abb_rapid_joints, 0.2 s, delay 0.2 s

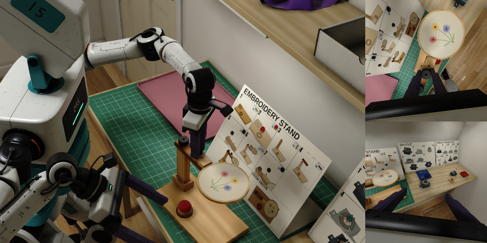R joints 79 91 -40 124 88 -79 -149, 461 -383 344, 76 7 -64, 9 -100 0, 128. L joints 110 -1 -92 56 -72 100 41, 509 -19 235, -2 2 -100, -29 -96 -1, 31. Torso joints 311. Base. Camera 621 -1086 1275, -11 75 -65, 99 14 0
T_ROB_R: MoveAbsJ [78.6,90.6,-39.6,124.5,87.5,-78.7,-149.3], vmax, fine, tool0;
T_ROB_R: g_MoveTo 128.0;
T_ROB_L: MoveAbsJ [109.9,-0.7,-92.1,56.3,-71.6,100.3,41.2], vmax, fine, tool0;
T_ROB_L: g_MoveTo 31.5;
Set_torso [311.4];
Set_base [0.0,0.0,0.0];

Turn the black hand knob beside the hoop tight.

T_ROB_R: MoveAbsJ [78.6,90.5,-39.6,124.5,87.5,-78.8,-149.2], vmax, fine, tool0;
T_ROB_L: MoveAbsJ [108.0,-0.4,-88.6,56.6,-75.0,102.1,-7.0], vmax, fine, tool0;
T_ROB_L: g_MoveTo 0.1;
Set_base [0.0,0.1,0.0];
